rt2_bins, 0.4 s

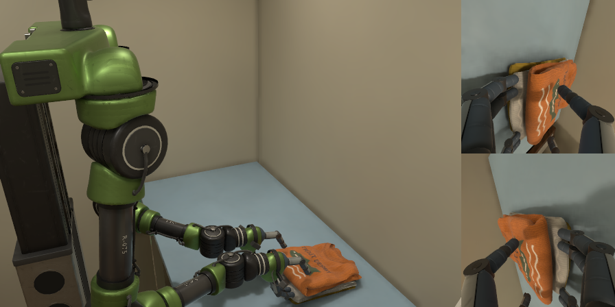R 518 -104 871, 70 2 -71, -71 -3 -70, 62, tips 0 -40 146, 12 39 146, -12 39 147. L 510 36 871, 70 2 -71, 71 2 70, 62, tips 0 40 145, 12 -39 147, -12 -40 147. Base. Camera 43 -937 1693, 29 87 -39, 94 -33 -3

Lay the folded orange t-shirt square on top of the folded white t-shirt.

0 134 127 125 126 126 128 148 128 131 128 128 125 128 128 124 128 131 128 126 128 126 128 149 128 122 128 128 133 128 128 133 128 128 128 128
